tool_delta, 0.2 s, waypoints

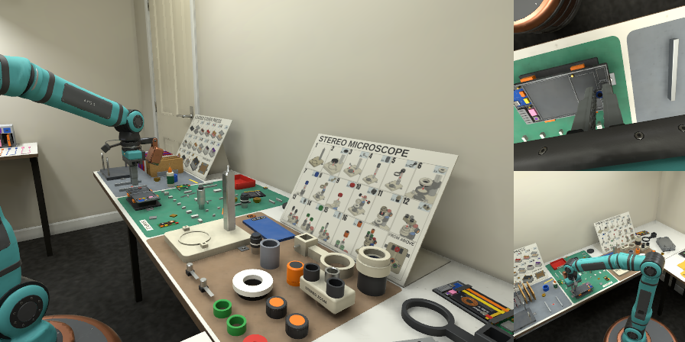R -457 334 1169, 0 100 0, -55 0 84, 11. Base. Camera 1182, 0 24 97, 100 0 0

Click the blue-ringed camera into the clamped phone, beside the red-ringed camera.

R499506501500500500489 B500500500
